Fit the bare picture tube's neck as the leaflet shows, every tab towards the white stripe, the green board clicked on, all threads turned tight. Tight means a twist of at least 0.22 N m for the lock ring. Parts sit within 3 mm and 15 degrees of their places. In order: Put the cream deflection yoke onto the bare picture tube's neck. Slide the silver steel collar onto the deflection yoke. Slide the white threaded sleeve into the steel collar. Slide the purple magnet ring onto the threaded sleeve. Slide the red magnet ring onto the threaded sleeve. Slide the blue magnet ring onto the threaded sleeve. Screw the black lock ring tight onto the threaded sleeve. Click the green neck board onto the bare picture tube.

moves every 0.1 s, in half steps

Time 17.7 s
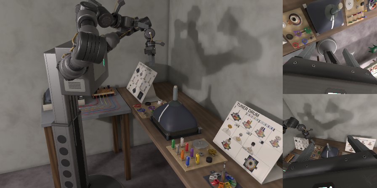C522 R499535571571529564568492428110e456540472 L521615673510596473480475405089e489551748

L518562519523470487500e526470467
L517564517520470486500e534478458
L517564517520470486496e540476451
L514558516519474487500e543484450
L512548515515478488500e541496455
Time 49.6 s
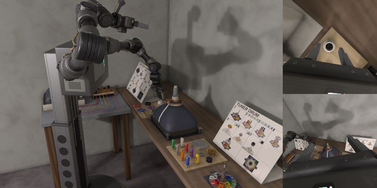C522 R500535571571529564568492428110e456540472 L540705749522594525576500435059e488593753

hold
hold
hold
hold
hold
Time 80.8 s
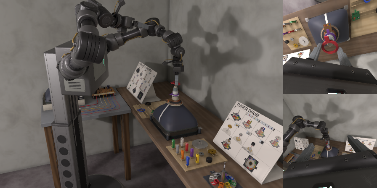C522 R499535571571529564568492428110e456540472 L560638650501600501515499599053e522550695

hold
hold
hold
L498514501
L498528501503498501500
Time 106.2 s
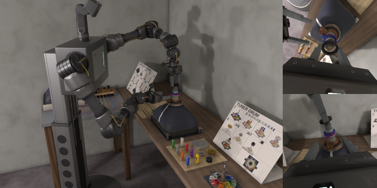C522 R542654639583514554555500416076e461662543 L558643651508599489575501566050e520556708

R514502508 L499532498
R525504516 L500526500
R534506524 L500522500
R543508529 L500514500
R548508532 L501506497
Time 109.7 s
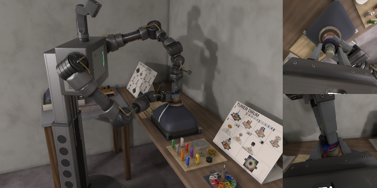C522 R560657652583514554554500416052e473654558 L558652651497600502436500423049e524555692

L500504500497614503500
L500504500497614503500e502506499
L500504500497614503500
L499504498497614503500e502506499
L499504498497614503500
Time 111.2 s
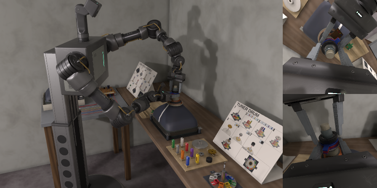C522 R560658652583514554555500416052e472654558 L558653651497600502414496551059e524553690

L501500502503384497500
L501500502505384496500
L498500501504386499500
L499500498504386499500
L500500500503384497500
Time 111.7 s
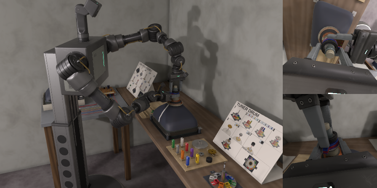C522 R560658652583514554555500416052e472654558 L558652651497600502412498453059e525560694

L500500500505384496500e501508502
L500500500504384499500e499496498
L499498498504384499500
L499500498503384497500e500500500
L500502500503386497500
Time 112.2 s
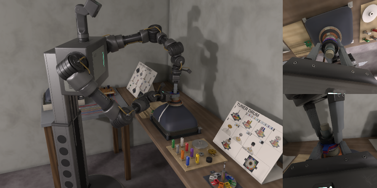C522 R560658652583514554555500416052e473654558 L558653651497600502494502400059e525561694

L500500500503386497500e499494498
L500500500504384499500
L502498499504386499500e501496496
L500500500504386499500
L500500500503386497500e499494498
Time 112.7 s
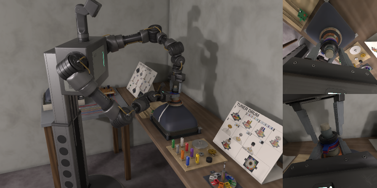C522 R560658652583514554555500416052e472654558 L558652651497600502582504443059e525561694

L498502501503384497500
L500498500504384499500e499494498
L500500500504386499500e501498496
L502498499504386499500e501498496
L497500499504386499500e500500500
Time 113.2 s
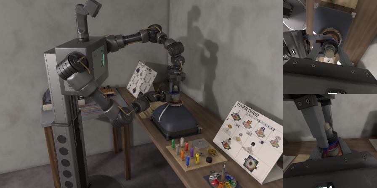C522 R560658652583514554555500416052e473654558 L558652651497600502591502540059e525561694

L500500500503384497500e500500500
L500500500503384497500e500500500
L500500500504386499500
L500500500504384499500e501512504
L500502500504392499500
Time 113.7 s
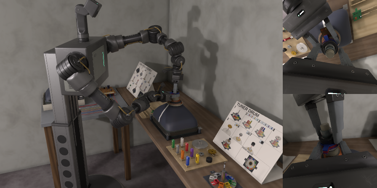C522 R560658652583514554555500416052e473654558 L558652651497600502513498599059e525562694

L500500500504430499500
hold
L500500500499496498500
hold
hold
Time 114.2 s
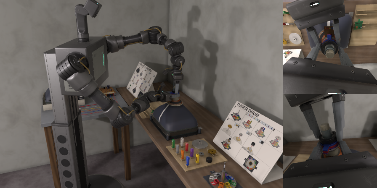C522 R560658652583514554555500416052e473654558 L558653651497600502492498600059e526564695

hold
L499498498500500500486
hold
hold
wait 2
L500500500500500500493
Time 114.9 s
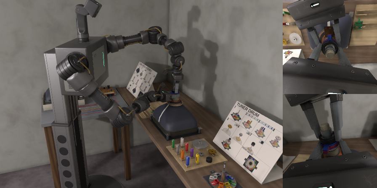C522 R560658652583514554555500416052e473654558 L558652651497600502492498600050e526564695

L500500500501524502504
L500500500499568503500
L500500500497602503500e497476492
L500500500497612503500
L500500500497614503500
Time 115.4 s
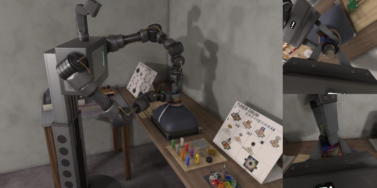C522 R560657652583514554554500416052e473654558 L558652651497600503558500581050e525560694

L500500500497616503500
L500500500495616504500e497478491
L499500498495614504500
L499500498495616504500e498488494
L499500498498616505500
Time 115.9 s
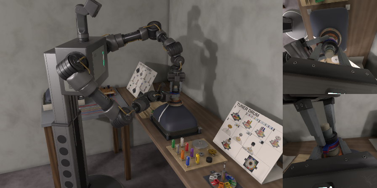C522 R560657652583514554554500416052e473654558 L558653651498600502600502492050e524556692

L497500499498614505500e501502497
L497500499498614505500
L498500501498616505500e502506499
L498500501498616505500
L498500501497614503500e502506499
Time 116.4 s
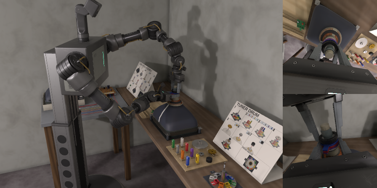C522 R560657652583513554555500416052e472654558 L559653651497600502546503411050e524555692

L498500501497616503500
L498500501499614503500e501502497
L498500501499614503500
L498500501497614503500e502506499
L498500501497616503500
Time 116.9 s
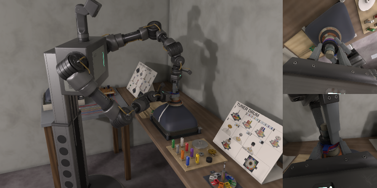C522 R560657652583514554555500416052e472654558 L559653650497600502448500414050e524555692

L498500501497616503500e501504502
L498500501497616503500
L498500501497614503500e502506499
L498500501497614503500
L498500501497614503500e502506499
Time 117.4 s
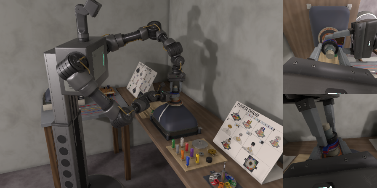C522 R560657652583514554555500416052e473654558 L558653650498600502400498500050e524555692

L499500503498616505500
L499500503498614505500
L499500503497616503500
L499500503499592503510
L501500502501548502500
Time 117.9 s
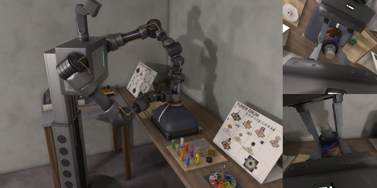C522 R560657652583514554555500416052e473654558 L558653651498600501438498578050e524552691

hold
L500500500
L499500498503476501500
L499500498502432499500
L500500500503398497500
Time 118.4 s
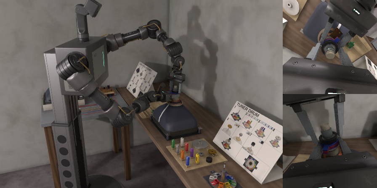C522 R560658652583514554555500416052e473654558 L558653650497600502418496557060e524553690

L501500502503386497500
L500500500504386499500
L500500500504386499500
L500500500503384497500
L500500500503386497500
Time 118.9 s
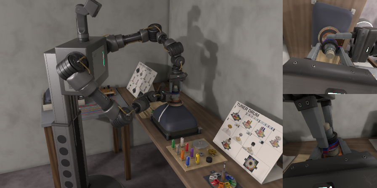C522 R560658652583514554555500416052e472654558 L558653651497600502408498460060e525560694

L500500500504384499500e503512501
L500500500504384499500e501502497
L499500498505386496500
L499500498505386496500e499498498
L500500500503384497500
